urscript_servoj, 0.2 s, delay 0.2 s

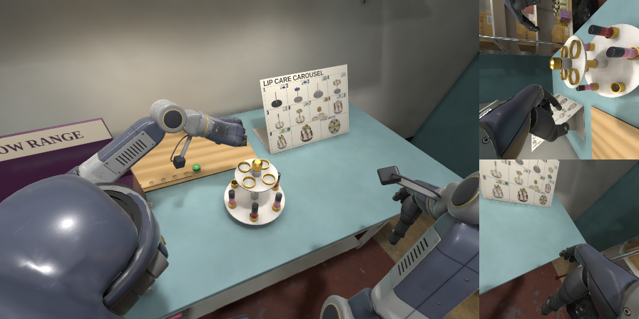R joints -32 44 20 113 -23 -115 -5, 479 -115 201, 0 0 -100, 100 0 0, 96, tips 15 -12 123, 21 106 124, 4 106 125, -13 107 122, -28 104 102. L joints 89 67 -76 109 87 -55 -77, 500 331 192, 67 21 -71, -30 95 -1, 16, tips 15 -25 125, 15 -69 125, 6 -43 74, -10 -40 66, -21 -39 59. Torso joints 566. Base. Head 34 45. Camera 100 47 609, 58 39 -71, 56 -83 0
servoj([-0.5564, 0.7602, 0.3407, 1.9756, -0.4098, -2.0097, -0.0810]) # right
rq_move(0) # right
set_thumb([0.015, -0.012, 0.123]) # right
set_index([0.021, 0.106, 0.124]) # right
set_middle([0.004, 0.106, 0.125]) # right
set_ring([-0.013, 0.107, 0.122]) # right
set_little([-0.028, 0.104, 0.102]) # right
servoj([1.5501, 1.1730, -1.3350, 1.8971, 1.5246, -0.9651, -1.3371]) # left
rq_move(212) # left
set_thumb([0.015, -0.025, 0.125]) # left
set_index([0.015, -0.069, 0.125]) # left
set_middle([0.006, -0.043, 0.074]) # left
set_ring([-0.010, -0.040, 0.066]) # left
set_little([-0.021, -0.039, 0.059]) # left
set_torso([0.566])
set_base([0.000, 0.000, 0.0000])
set_head([0.5908, 0.7923])

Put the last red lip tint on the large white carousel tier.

servoj([-0.5569, 0.7595, 0.3407, 1.9747, -0.4097, -2.0086, -0.0804]) # right
servoj([1.5364, 1.1642, -1.3372, 1.8176, 1.4135, -0.9194, -1.2527]) # left
rq_move(213) # left
set_index([0.015, -0.068, 0.125]) # left
set_little([-0.021, -0.039, 0.060]) # left
set_base([0.000, 0.000, 0.0003])
set_head([0.5919, 0.7924])
